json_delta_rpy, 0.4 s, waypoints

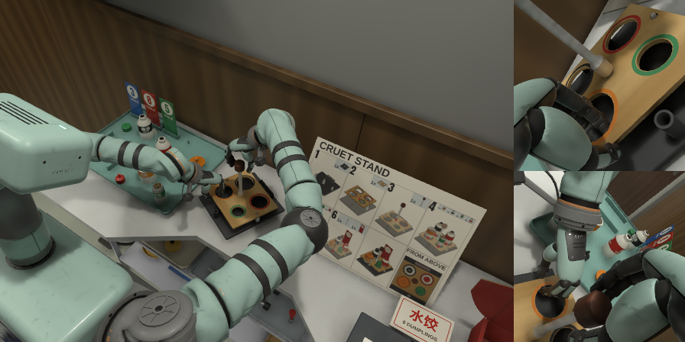R 557 -14 977, 0 0 -100, -7 100 0, 39, tips 13 14 104, 18 65 106, 3 65 105. L 513 55 844, 0 0 -100, -91 42 0, 9, tips 13 -28 104, 17 -49 105, 3 -50 105. Base. Camera -34 -464 1765, 56 38 -74, 56 -83 0

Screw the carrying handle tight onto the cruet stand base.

{"right": {"position": {"x": 0.2, "y": 2.3, "z": 0.5}, "rotation": {"roll": 0.3, "pitch": 0.1, "yaw": 25.6}, "thumb": {"thumb_x": -0.7, "thumb_y": -0.4, "thumb_z": 0.0}, "index": {"index_x": 0.0, "index_y": -0.2, "index_z": 0.0}, "middle": {"middle_x": 0.0, "middle_y": -0.7, "middle_z": -0.1}}, "left": {"position": {"x": -0.1, "y": 1.1, "z": -0.1}, "grip": 0.00, "thumb": {"thumb_x": 1.3, "thumb_y": -16.0, "thumb_z": -6.0}, "index": {"index_x": -0.2, "index_y": 12.5, "index_z": -5.0}, "middle": {"middle_x": 0.4, "middle_y": 4.0, "middle_z": -1.5}}, "base": {"forward": 0.0, "left": -0.1, "turn_left": 0.0}}
